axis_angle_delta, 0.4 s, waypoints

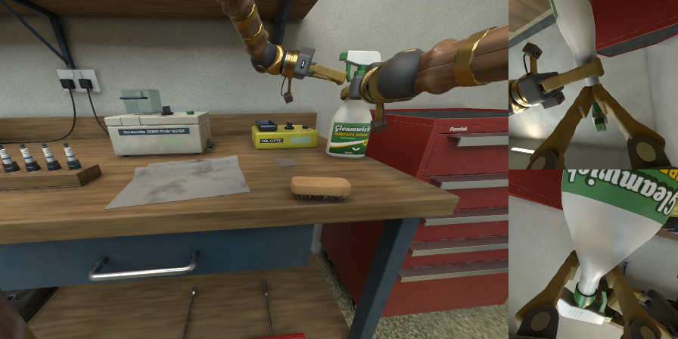R 732 185 1034, 86 50 -8, -50 87 0, 38. L 701 223 1073, 50 -83 -26, 86 51 0, 0. Camera 157 60 1021, 71 60 -37, 65 -76 -1

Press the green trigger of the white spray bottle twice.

right position: -0.2 0.4 -1.0; rotation: -0.30 0.36 0.88 1.2; gripper: 2.0
left position: -0.7 1.3 0.0; rotation: -0.07 0.37 -0.92 0.3; gripper: 0.0
